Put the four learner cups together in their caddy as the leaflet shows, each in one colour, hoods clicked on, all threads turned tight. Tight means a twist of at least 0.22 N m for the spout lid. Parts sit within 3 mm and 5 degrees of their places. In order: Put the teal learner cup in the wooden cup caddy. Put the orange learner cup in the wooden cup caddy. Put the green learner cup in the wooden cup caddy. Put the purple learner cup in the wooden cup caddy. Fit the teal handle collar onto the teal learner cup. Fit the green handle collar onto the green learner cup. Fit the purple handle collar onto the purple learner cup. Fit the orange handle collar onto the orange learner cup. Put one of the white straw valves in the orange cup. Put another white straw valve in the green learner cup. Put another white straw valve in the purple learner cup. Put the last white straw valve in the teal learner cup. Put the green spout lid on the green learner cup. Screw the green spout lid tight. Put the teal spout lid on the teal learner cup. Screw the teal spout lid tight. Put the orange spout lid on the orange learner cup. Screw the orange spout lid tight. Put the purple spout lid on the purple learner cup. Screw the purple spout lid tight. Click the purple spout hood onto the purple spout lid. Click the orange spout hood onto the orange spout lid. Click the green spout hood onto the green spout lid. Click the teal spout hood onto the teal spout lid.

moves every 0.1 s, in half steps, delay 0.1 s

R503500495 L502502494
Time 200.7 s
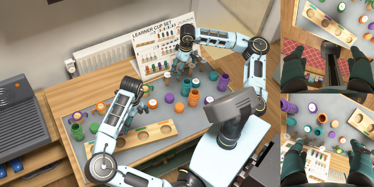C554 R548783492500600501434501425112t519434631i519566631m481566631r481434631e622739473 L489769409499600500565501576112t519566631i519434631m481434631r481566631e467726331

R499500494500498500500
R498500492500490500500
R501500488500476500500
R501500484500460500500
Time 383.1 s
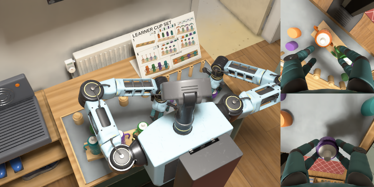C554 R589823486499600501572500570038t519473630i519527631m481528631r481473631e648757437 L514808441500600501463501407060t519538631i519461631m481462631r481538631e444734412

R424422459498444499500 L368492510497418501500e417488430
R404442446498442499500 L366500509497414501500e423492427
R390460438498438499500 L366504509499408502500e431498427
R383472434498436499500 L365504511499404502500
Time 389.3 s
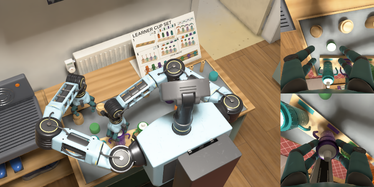C554 R468822420500600500573500568038t519473630i519527631m481528631r481473630e533750456 L425812449500600500595500530060t519538631i519461631m481462631r481538631e415739375

R503508499500644500500i502468487m502466486r502532487
R504508501500646500500i502468487m502466486r502532487
R504508501500646500500i502468487m502466486r502532487
R503508499500646500500i502468487m502466486r502532487
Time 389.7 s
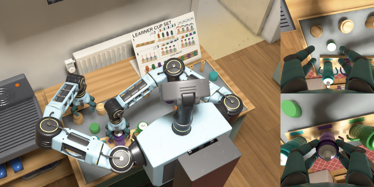C554 R468822420500600500599500490038t519473630i519527631m481528631r481473630e533748456 L425812449500600500595500530060t519538631i519461631m481462631r481538631e415738375

R503508499501646498500i502468487m502466486r502532487
R503508499501644498500t499520494i502468487m502466486r502532487
R503508499501644498500i502468487m502466486r502532487
R504508501500644500500i502468487m502466486r502532487
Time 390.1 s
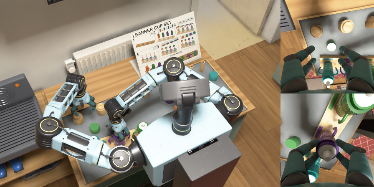C554 R468822421500600500557500418038t519473630i519527631m481528631r481473630e533747455 L425812449500600500595500530060t519538631i519461631m481462631r481538631e415738375

R504508501500646500500i502468487m502466486r502532487
R503508499500646500500i502468487m502466486r502532487
R503508499500646500500i502468487m502466486r502532487
R503508499500620500500i502468487m502466486r502532487
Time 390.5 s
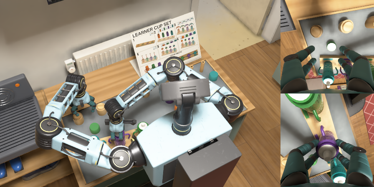C554 R468823421499600500476500403038t519473630i519527631m481528631r481473630e533745455 L425812449500600500595500530060t519538631i519461631m481462631r481538631e415738375

R503508499500574500500i502468487m502466486r502532487
Ri502468487m502466486r502532487
Ri502468487m502466485r502532487
Ri502468487m502466485r502532487
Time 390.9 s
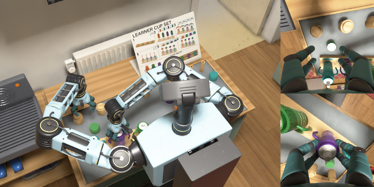C554 R468823421499600500438500421038t519473630i519527631m481528631r481473630e532744454 L425812449500600500595500530060t519538631i519461631m481462631r481538631e415738375

Ri502468487m502466485r502532487
Rt499515496i502475491m502474490r502525491
Rt500505499i501491498m501491498r501509498
Rt500499500i500501500m500501500r500499500
Rt500497500i500503500m500503500r500497500
Rt500495500i500505500m500505500r500495500
Rt500494500i500506500m500506500r500494500
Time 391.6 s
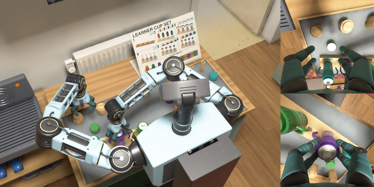C554 R468824421500600500438500422045t519470630i519531631m481531630r481470630e532744454 L424812449500600500595500530060t519538631i519461631m481462631r481538631e415738375

Rt499494501i500506501r500494501
Rt499497501i500503500m500502500r500497500
R504498498500494500500
R503494499500456500500
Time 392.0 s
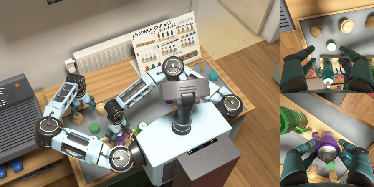C554 R468824421500600500438500421055t518464631i519535631m481535630r481465631e532744454 L424812449500600500595500530060t519538631i519461631m481462631r481538631e415738375

R503490499500412500500
R503490499500380500500
R503494499500366500500
R503498499500362500500
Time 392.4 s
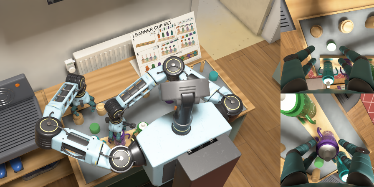C554 R468822421500600500483500401055t518465631i519535631m481535630r481465631e533745455 L424812449500600500595500530060t519538631i519461631m481462631r481538631e415738375

R503498499500362500500
R503498499500362500500
R503498499502364501500
R503500499502364501500
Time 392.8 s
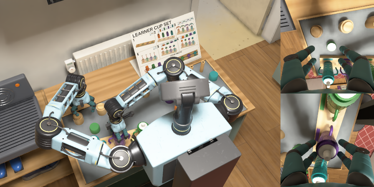C554 R468822421500600500561500421055t518465631i519535631m481535630r481465631e533747456 L424812449500600500595500530060t519538631i519461631m481462631r481538631e415738375

R503500499502362501500
R503500499500362500500
R504500498500362500500
R501498498500364500500
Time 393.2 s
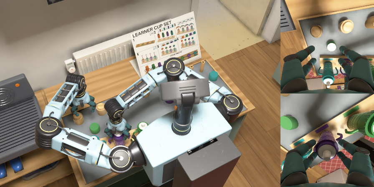C554 R468822421500600500600500490055t518465631i519535631m481535630r481465631e533749456 L424812449500600500595500530060t519538631i519461631m481462631r481538631e415738375

R501498498500362500500
R501498498500362500500
R503500499500362500500
R503500499500364500500
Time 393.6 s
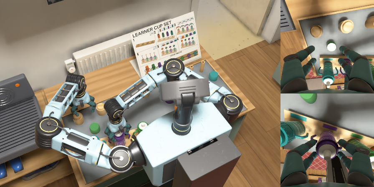C554 R468822420500600500575500566055t518465631i519535631m481535630r481465631e533750456 L424812449500600500595500530060t519538631i519461631m481462631r481538631e415738375

R503500499500364500500
R503498499499362502500
R503498499499362502500
R503498499500362500500
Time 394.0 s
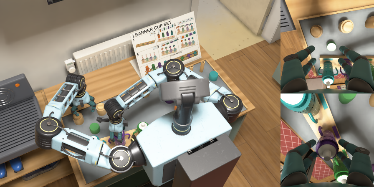C554 R468822421500600500503500600055t518465631i519535631m481535630r481465631e533751456 L424812449500600500595500530060t519538631i519461631m481462631r481538631e415738375

R503500499500370500500
R503500499500408500500
R503500499500452500500
hold
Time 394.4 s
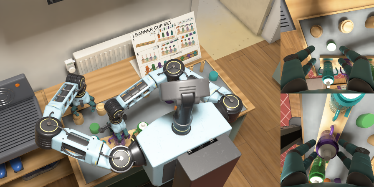C554 R468822421500600500438500579055t518465631i519535631m481535630r481465631e534752457 L424812449500600500595500530060t519538631i519461631m481462631r481538631e415738375

hold
hold
Rt500506500i500494500m500494500r500506500
Rt500512500i500488500m500488500r500512500
Rt500512500i500488500
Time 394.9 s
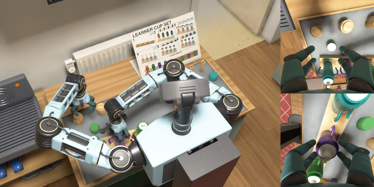C554 R468822421500600500437500578050t518467631i519533631m481533631r481467631e534752457 L424812449500600500595500530060t519538631i519461631m481462631r481538631e415738375

Rt500502500i500498500m500499500r500501500
Rt500510497i500482496m500484496r500515496
Rt500521492i500466487m500467487r500532488
R503500499500508500500t500529488i500456478m500457479r500542479
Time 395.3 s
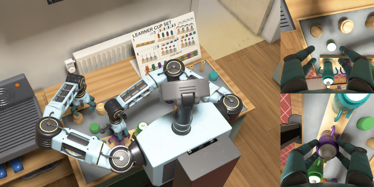C554 R468822421500600500437500578042t519472631i519530631m481528631r481472631e534752457 L424812449500600500595500530060t519538631i519461631m481462631r481538631e415738375

R503504499500548500500
R502508497500594500500r500540480
R504508498500628500500i500458479m500460480
R503508499499642502500t499526490
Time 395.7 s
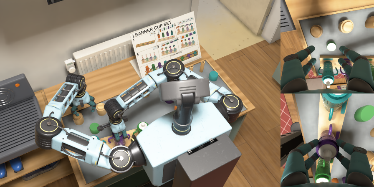C554 R468823420500600501476500597040t519473630i519529631m481527630r481474630e533752456 L424812449500600500595500530060t519538631i519461631m481462631r481538631e415738375

R503508499499646502500
R503508499500648500500
R503508499500648500500
R504506501500648500500
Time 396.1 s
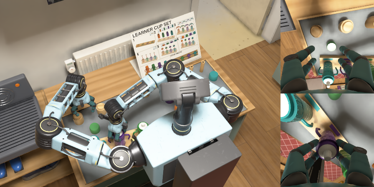C554 R468823420500600500549500587040t519473630i519529631m481527630r481474630e533751456 L425812449500600500595500530060t519538631i519461631m481462631r481538631e415738375

R504506501500646500500
R504506501500646500500
R504508501500648500500
R504508501500648500500
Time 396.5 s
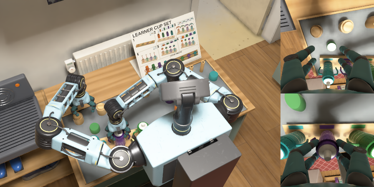C554 R468823420500600500598500519040t519473630i519529631m481527630r481474630e533751456 L424812449500600500595500530060t519538631i519461631m481462631r481538631e415738375

R504510501500648500500
R504514501500646500500e498490496
R504516501501646498500e496496495
R504520501501646498500e494498494
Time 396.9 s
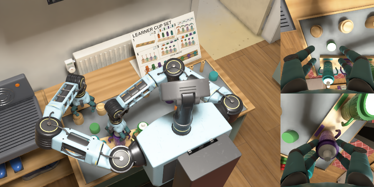C554 R468823420499600500578500437040t519473630i519529631m481527630r481473630e533749456 L424812449500600500595500530060t519538631i519461631m481462631r481538631e415738375

R504520501501648498500e496502495
R506520499500648500500e496500495
R506518499500648500500e498500496
R506518499498642499500e496498495
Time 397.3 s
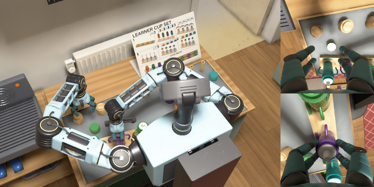C554 R468823421499600500502500400040t519473630i519528630m481526630r481473630e533748455 L425812449500600500595500530060t519538631i519461631m481462631r481538631e415738376

R506518499499622497500
R506518499499594497500
R506518499501558498500
R504516498500530500500
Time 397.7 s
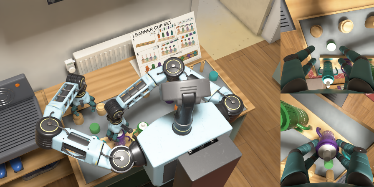C554 R468823421500600500439500421040t519472630i519528630m481526630r481473630e532746455 L425812449500600500595500530060t519538631i519461631m481462631r481538631e415738375

R504508498
R506498499498500499500
R504498498498474499500
R504498498500448500500
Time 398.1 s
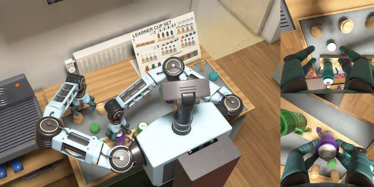C554 R468823421500600500437500423040t519473630i519529630m481526630r481473630e533745455 L424812449500600500595500530060t519538631i519461631m481462631r481538631e415738375

R504500498500428500500
R506500499500424500500
R504502501501444498500
R504502501501470498500
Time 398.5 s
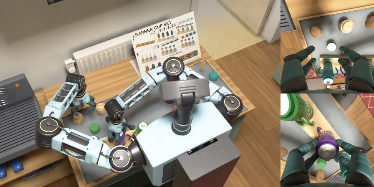C554 R468823421499600500472500404040t519473630i519529630m481526630r481473630e533746455 L424812449500600500595500530060t519538631i519461631m481462631r481538631e415738375

hold
hold
hold
R504502501500500500500t499521493i500467487m500469487r500532487
Rt500507498i500488497m500489497r500511497
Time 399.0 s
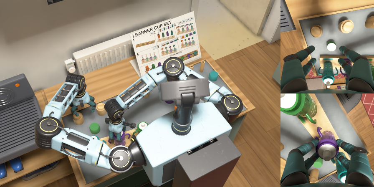C554 R468823421500600500477500403040t519473630i519529630m481526630r481473630e533746455 L424812449500600500595500530060t519538631i519461631m481462631r481538631e415738375

Rt500499500i500501500m500501500r500499500
Rt500497500i500503500m500503500r500497500
Rt500495500i500504500m500504500r500495500
R504502498t499491500i500508500m500510500r500490500
Rt499490501i500509501m500511501r500489501
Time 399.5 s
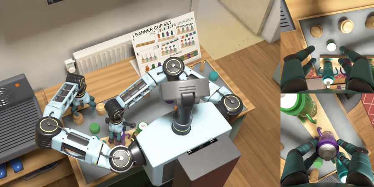C554 R468823421500600500477500403047t520469630i519532630m481530630r481470630e533747455 L424812449500600500595500530060t519538631i519461631m481462631r481538631e415738375

Rt499495501i500504501m500508501r500494501
Rm500502501
Ri500499500
R503496499t500501500
R503480499
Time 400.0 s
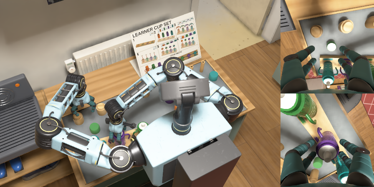C554 R468824420500600500477500403061t518461631i519538631m481539631r481461631e533747455 L424812449500600500595500530060t519538631i519461631m481462631r481538631e415738375

R503462499500498500500
R503436502500492500500
R508418506500484500500
R524418521500472500500
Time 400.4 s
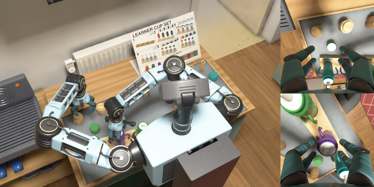C554 R468816421500600500479500402060t519462631i519538631m481538631r481462631e534742456 L424812449500600500595500530060t519538631i519461631m481462631r481538631e415738375

R543432543500462500500
R565456568501452498500
R582478583501446498500
R591498594501440498500
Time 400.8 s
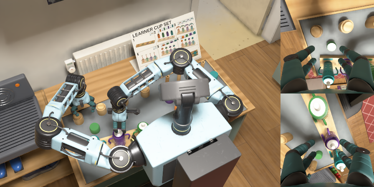C554 R474806427499600500498500400060t519462631i519538631m481538631r481462631e541738462 L424812449500600500595500530060t519538631i519461631m481462631r481538631e415738375

R594508597499436497500
R594516597499432497500
R594520594501430498500
R594522594501428498500
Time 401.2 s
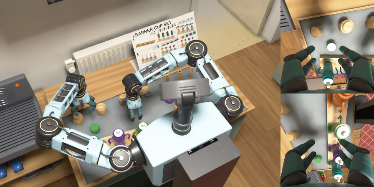C554 R491807445499600500539500408060t519462631i519538631m481538631r481462631e564739474 L424812449500600500595500530060t519538631i519461631m481462631r481538631e415738375

R594524594501426498500
R594524597501424498500
R593524595501424498500
R593524595501426498500
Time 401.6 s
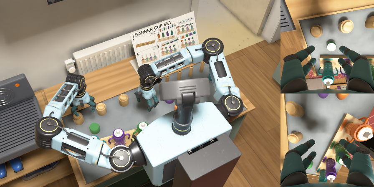C554 R504810459499600500571500429060t519462631i519538631m481538631r481462631e578742478 L424812449500600500595500530060t519538631i519461631m481462631r481538631e415738375

R594524594501426498500
R592528593501428498500
R589534590501430498500
R583548584501434498500e564520487
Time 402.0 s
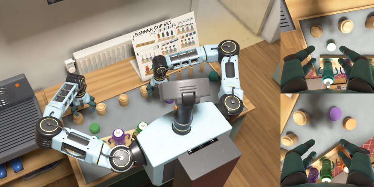C554 R520814476499600499594501466060t519462631i519538631m481538631r481462631e595746478 L425812449500600500595500530060t519538631i519461631m481462631r481538631e415738375

R576558577501438498500e551522488
R556568557503442499500e529524493
R536572536503446499500e511528498
R516564516502452501500e500524500
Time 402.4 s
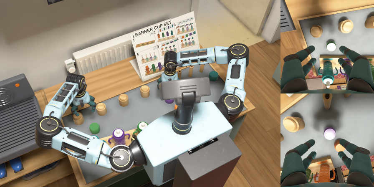C554 R533825490500600499600500508060t519462631i519538631m481538631r481462631e606751476 L425812449500600500595500530060t519538631i519461631m481462631r481538631e415738375

R507548504502460501500e493518503
R503528499502474501500
hold
hold
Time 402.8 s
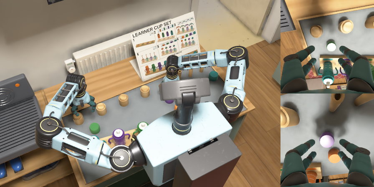C554 R535833492500600500596500528060t519462631i519538631m481538631r481462631e605753476 L425812449500600500595500530060t519538631i519461631m481462631r481538631e415738375

hold
R501500498500500500500
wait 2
R499516497
R499532497
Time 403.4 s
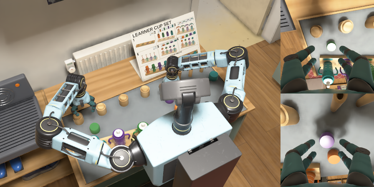C554 R535834492500600500595500530060t519462631i519538631m481538631r481462631e605753476 L425812449500600500595500530060t519538631i519461631m481462631r481538631e415738375

R499550497
R501556498
R500552500
R501542498
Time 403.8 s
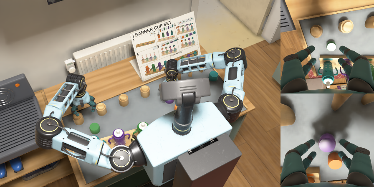C554 R534842492500600499595500530060t519462631i519538631m481538631r481462631e603757476 L425812449500600500595500530060t519538631i519461631m481462631r481538631e415738375

R501526498
hold
hold
hold
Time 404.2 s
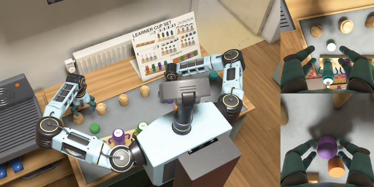C554 R534846492500600500595500530060t519462631i519538631m481538631r481462631e602758476 L425812449500600500595500530060t519538631i519461631m481462631r481538631e415738375

hold
Rt500512500i500488500m500488500r500512500
hold
Rt500512500i500488500m500488500r500512500
Rt500504500i500492500m500492500r500508500
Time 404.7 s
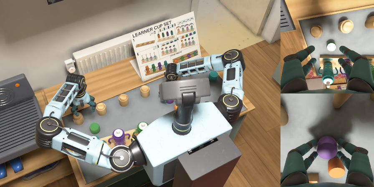C554 R534847492500600500595500530042t519472631i519530631m481530631r481470632e602758476 L425812449500600500595500530060t519538631i519461631m481462631r481538631e415738375

Rt500510497i500484495m500484495r500515495
Rt500521492i500468487m500468487r500531487
Rt500529487i500458478m500457477r500541478
Rt500523491i500466485m500466484r500533485
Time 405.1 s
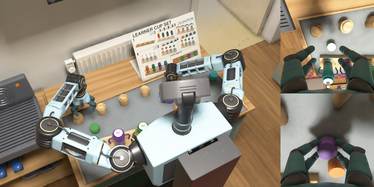C554 R534847492500600500595500530037t519474630i519526631m481527631r481474631e602758476 L425812449500600500595500530060t519538631i519461631m481462631r481538631e415738375

R498490496t499519494i500471488m500470488r500528489
R496474492t499518494
R485454483
R472436467
